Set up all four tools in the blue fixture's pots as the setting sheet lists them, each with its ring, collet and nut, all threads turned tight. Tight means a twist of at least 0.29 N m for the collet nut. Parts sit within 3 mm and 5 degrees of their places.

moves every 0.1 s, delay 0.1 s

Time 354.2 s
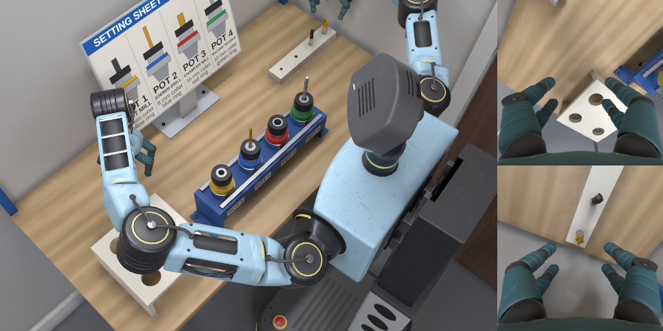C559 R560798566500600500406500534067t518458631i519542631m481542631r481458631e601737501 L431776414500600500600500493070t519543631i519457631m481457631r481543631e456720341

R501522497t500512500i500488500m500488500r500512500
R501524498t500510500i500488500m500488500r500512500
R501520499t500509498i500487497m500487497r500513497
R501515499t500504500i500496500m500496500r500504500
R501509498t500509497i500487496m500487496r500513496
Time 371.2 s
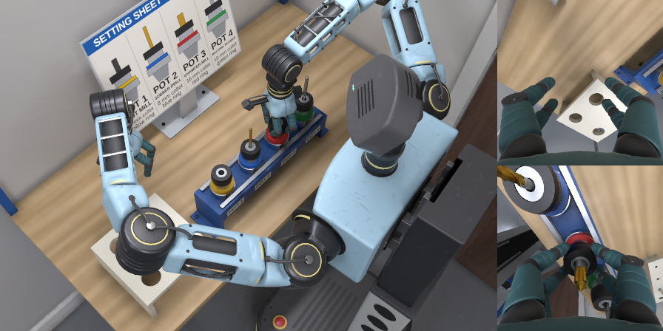C559 R517784448501600500463500593026t519479630i519522630m481524631r481478631e577708490 L430777414500600500600500493070t519543631i519457631m481457631r481543631e456720341

Ri502468484m502466484r502533483
Ri502468484m502466484r502534483
R501499500t499512496i501480492m501478492r501522491
R501498500t500502499i500496499m500496499r500504499
R502494500t500498500i500502500m500502500r500498500
R502487500t500496500i500504500m500504500r500497500
R502475499500499501500t499492501i500508500m500507500r500492500
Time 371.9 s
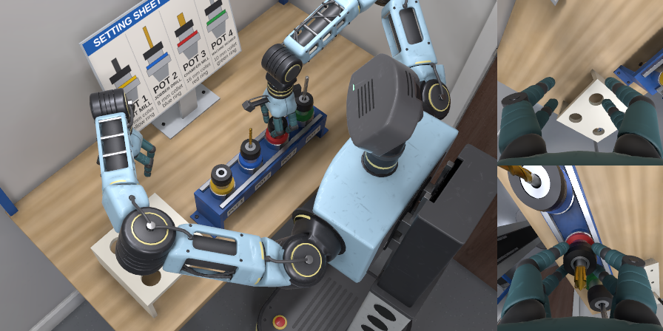C559 R517783448501600500460500592031t520477630i519524631m481526631r481475631e577709491 L430777414500600500600500493070t519543631i519457631m481457631r481543631e456720341

R501459499500497500500t499489501i500511500m500510500r500490500
R501446501500495500500i500508500m500506500r500492500
R500437504500494500500t499496500i500504500r500496500e512485493
R500439511500493500500e513487494
R500450523500493500500
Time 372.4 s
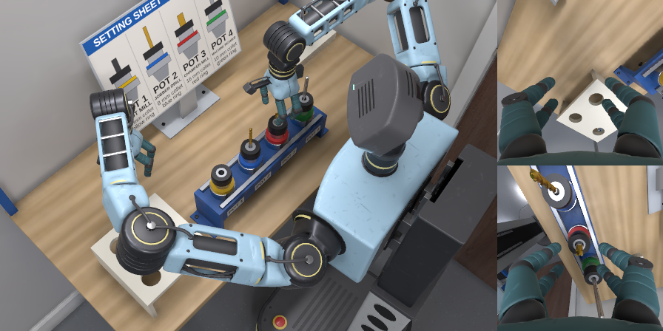C559 R517765449500600500455500589051t519466631i519534631m481534631r481466631e581705489 L430777414500600500600500493070t519543631i519457631m481457631r481543631e456720341

R500468537500493499500
R499489552500493499500
R498505562500493499500
R497516568501493500500
R497521570501493500500e511521512
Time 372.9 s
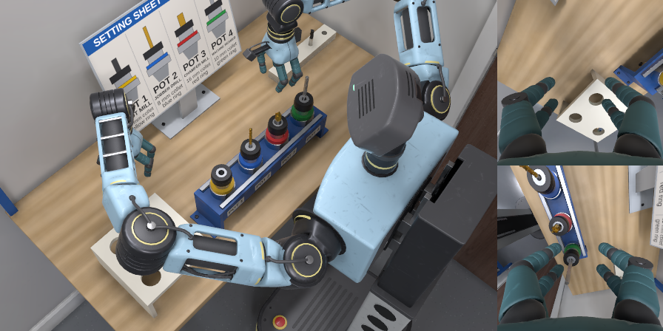C559 R516756466500600499447501585051t519466631i519534631m481534631r481466631e587707491 L430777414500600500600500493070t519543631i519457631m481457631r481543631e456720341

R498523570501492500500e508519510
R499524570501492500500e506518509
R502525570501492500500e505518509
R506527569502493500500
R514529568502493500500
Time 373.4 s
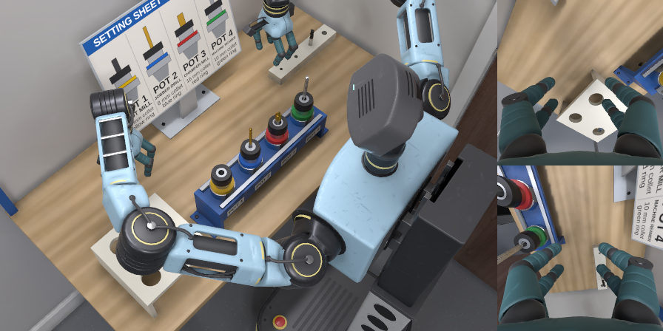C559 R515765494500600499438501578051t519466631i519534631m481534631r481466631e591715496 L431776414500600500600500493070t519543631i519457631m481457631r481543631e456720341

R522530565502492500500
R530531561501492500500
R536532557501492500500
R540532555501492500500e524518503
R542533554501492500500e522517502
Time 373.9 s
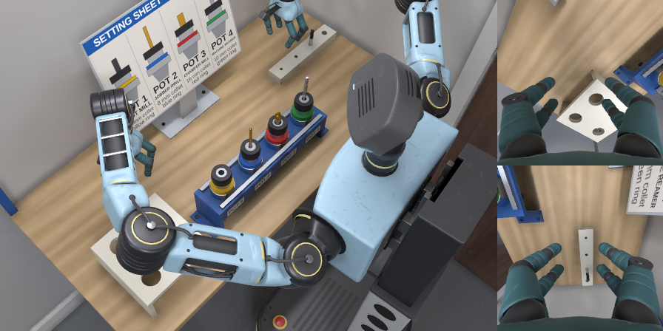C559 R524777519500600499430501571051t519466631i519534631m481534631r481466631e597723499 L431776414500600500600500493070t519543631i519457631m481457631r481543631e456720341

R542533553501492500500e518515501
R542532552501493500500
R541532552502493500500
R540530549502493499500
R535526543501494499500
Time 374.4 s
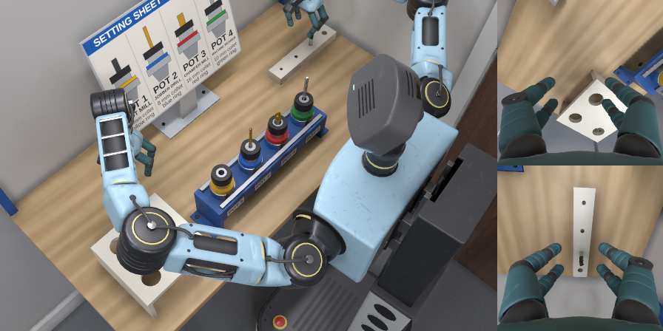C559 R540789541499600499423500564051t519466631i519534631m481534631r481466631e605730500 L431776414500600500600500493070t519543631i519457631m481457631r481543631e456720341

R528521534501495499500
R520514523501496500500
R512509514
R507504506
R503501502
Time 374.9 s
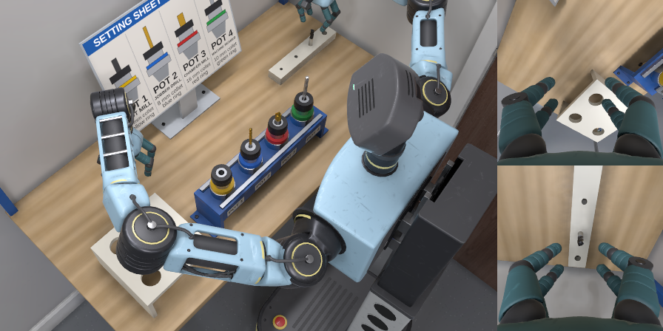C559 R549797552500600499419500559051t519466631i519534631m481534631r481466631e606734500 L431776414500600500600500493070t519543631i519457631m481457631r481543631e456720341

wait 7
R500499498
hold
hold
hold
R500508498t500509500i500491500m500491500r500510500
R500517498t500503500i500495500m500495500r500505500
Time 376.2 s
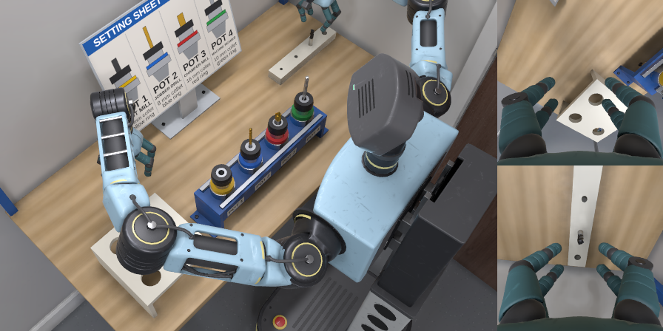C559 R550797553500600500419500559051t519466631i519534631m481534631r481466631e606734500 L431776414500600500600500493070t519543631i519457631m481457631r481543631e456720341

R500525498t500511498i500483497m500483497r500517497e495503501
R500527498t500505500i500495500m500495500r500505500
R500523498i500496501m500496501r500504501
R500518498t500501500i500497500m500497500r500503500
Rt500511497i500483495m500482495r500518494
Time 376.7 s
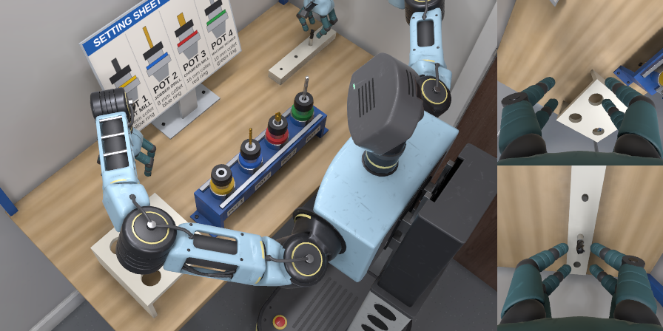C559 R549806552500600500419500559030t519476630i519522630m481523631r481478631e604735501 L431776414500600500600500493070t519543631i519457631m481457631r481543631e456720341

Rt500504499i500494498m500494498r500507498
Rt500498501i500505501m500505501r500495501
Rm500510503
hold
Rt500499501i500503501
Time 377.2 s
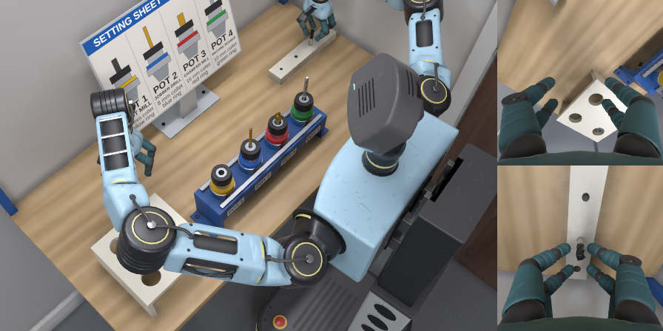C559 R549808552500600500419500559025t519478630i519519630m481519630r481481630e604736501 L431776414500600500600500493070t519543631i519457631m481457631r481543631e456720341

hold
Rm500499500r500501500
R501500499500501500500t500505500i500496500m500495500r500504500
R501500500500502500500
Rt500505500i500496500m500495500r500504500
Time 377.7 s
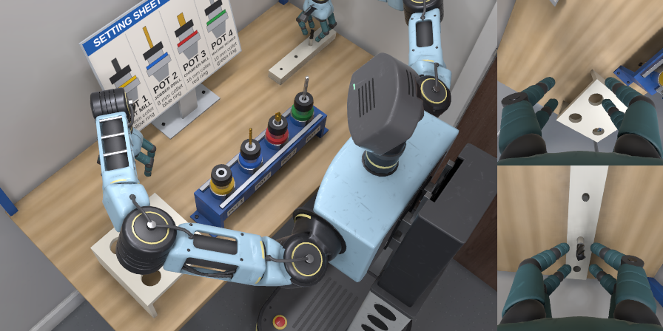C559 R549808552500600500419500559027t519478631i519522631m481521631r481479631e604736501 L431776414500600500600500493070t519543631i519457631m481457631r481543631e456720341

Rt500505500i500496500m500495500r500504500
R500498499501500500500t500505500i500496500m500495500r500504500
R501498499501499500500t500505500i500496500m500495500r500504500
Rt500505500i500496500m500495500r500504500
R501499499500499500500t500505500i500496500m500495500r500504500
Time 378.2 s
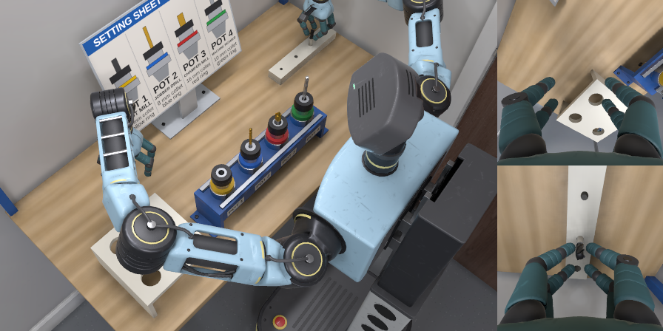C559 R549808553500600500420500560013t519487631i519516631m481513631r481485631e604736501 L431776414500600500600500493070t519543631i519457631m481457631r481543631e456720341

R500499499500499500500i500496500m500495500r500504500
Rt500500499i500501500m500495500r500504500
R500500499500499500500m500495500r500504500
R500500499500499500500r500504500
Rr500504500
